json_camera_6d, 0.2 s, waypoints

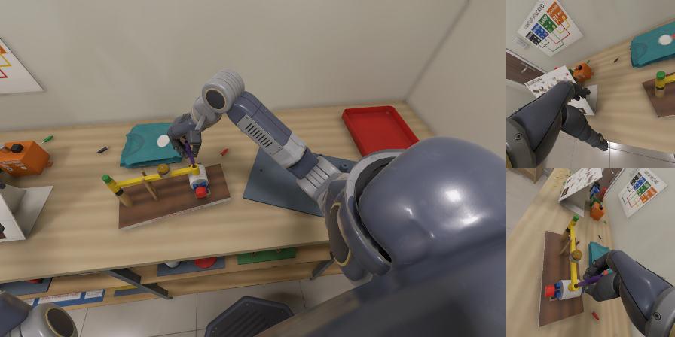R -173 -44 621, -1 59 81, -97 -21 14, 4, tips 15 36 124, 24 55 125, 6 55 125, -10 43 56, -21 41 52. L -526 76 461, 0 60 80, 57 66 -49, 96, tips 15 12 123, 21 -106 124, 4 -106 125, -13 -107 122, -28 -104 102. Base. Camera 675, 0 -60 -80
{"right": {"position": [-0.173, -0.044, 0.621], "rotation": [-0.249, 0.783, -0.570, -0.968, -0.206, 0.140], "gripper": 0.004, "thumb": [0.015, 0.036, 0.124], "index": [0.024, 0.055, 0.125], "middle": [0.006, 0.055, 0.125], "ring": [-0.010, 0.043, 0.056], "little": [-0.021, 0.041, 0.052]}, "left": {"position": [-0.526, 0.076, 0.461], "rotation": [0.819, -0.459, 0.345, 0.574, 0.656, -0.490], "gripper": 0.096, "thumb": [0.015, 0.012, 0.123], "index": [0.021, -0.106, 0.124], "middle": [0.004, -0.106, 0.125], "ring": [-0.013, -0.107, 0.122], "little": [-0.028, -0.104, 0.102]}, "base": [0.000, 0.000, 0.000]}

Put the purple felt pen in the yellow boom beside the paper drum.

{"right": {"position": [-0.173, -0.039, 0.627], "rotation": [-0.248, 0.785, -0.568, -0.969, -0.208, 0.136], "gripper": 0.000, "thumb": [0.015, 0.044, 0.122], "index": [0.023, 0.051, 0.124], "middle": [0.006, 0.052, 0.124], "ring": [-0.010, 0.042, 0.058], "little": [-0.021, 0.041, 0.052]}, "left": {"position": [-0.526, 0.076, 0.461], "rotation": [0.819, -0.459, 0.345, 0.574, 0.657, -0.489], "gripper": 0.096, "thumb": [0.015, 0.012, 0.123], "index": [0.021, -0.106, 0.124], "middle": [0.004, -0.106, 0.125], "ring": [-0.013, -0.107, 0.122], "little": [-0.028, -0.104, 0.102]}, "base": [0.000, 0.000, 0.001]}
